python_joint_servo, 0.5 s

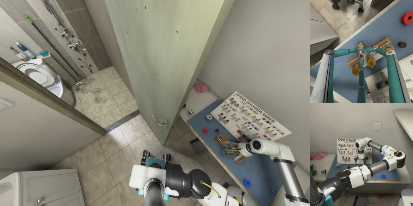R joints 80 117 -76 114 -84 90 -159, 254 -550 959, 0 0 -100, 92 -40 1, 31, tips 0 -22 198, 19 11 199, -19 11 198. Torso joints 323. Base. Camera 89 -2 1832, 50 8 -86, 15 -99 -1
arm.servo_j([1.405, 2.043, -1.329, 1.982, -1.472, 1.564, -2.775])
arm.gripper.move(0.031)
arm.move_thumb(0.000, -0.022, 0.198)
arm.move_index(0.019, 0.011, 0.199)
arm.move_middle(-0.019, 0.011, 0.198)
torso.move(0.323)
base.move(0.000, 0.000, 0.000)

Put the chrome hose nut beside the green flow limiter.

arm.servo_j([1.400, 2.042, -1.348, 1.988, -1.480, 1.541, -2.769])
arm.gripper.move(0.016)
arm.move_thumb(0.000, -0.002, 0.192)
arm.move_index(-0.010, -0.005, 0.187)
arm.move_middle(0.009, -0.005, 0.187)
